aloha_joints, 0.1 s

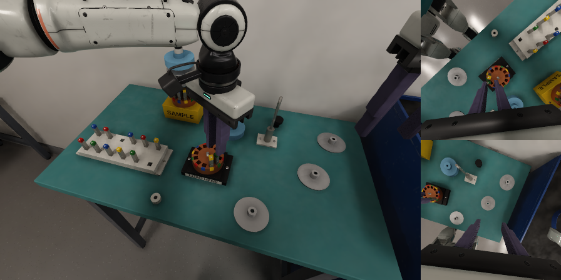R joints 113 57 -87 108 109 -107 54, 403 -269 228, 0 0 -100, 0 -100 0, 60. L joints 102 15 -96 93 101 -87 33, 438 16 113, 1 0 -100, 69 73 0, 21. Torso joints 346. Base. Head 5 49. Camera 148 6 462, 66 5 -75, 8 -100 0
[1.782, 0.270, -1.667, 1.621, 1.766, -1.518, 0.580, 0.16, 1.974, 0.986, -1.526, 1.878, 1.909, -1.865, 0.946, 0.47, 0.346, 0.000, 0.000, 0.000, 0.081, 0.849]

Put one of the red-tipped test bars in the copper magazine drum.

[1.780, 0.402, -1.636, 1.647, 1.766, -1.572, 0.239, 0.16, 1.974, 0.986, -1.526, 1.878, 1.910, -1.865, 0.946, 0.47, 0.345, 0.000, 0.000, 0.000, 0.081, 0.849]
